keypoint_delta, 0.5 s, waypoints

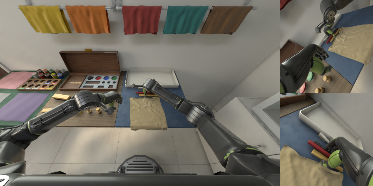R 45 587 509, 0 100 0, 1 0 100, 37, tips 16 19 124, 21 72 125, 4 72 125, -12 71 122, -28 68 109. L -139 481 321, 5 99 9, -51 11 -85, 30, tips 15 -24 124, 21 -69 125, 4 -69 126, -13 -70 121, -28 -72 109. Base. Head 0 49. Camera 1405, 0 75 66, 100 0 0

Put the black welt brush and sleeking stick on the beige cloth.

R500495499499500515499500485t500515497i500492498m500496499r500498500l500500500 L500500500498501496502500504t500500500i500500500m500500500r500500501l500500500
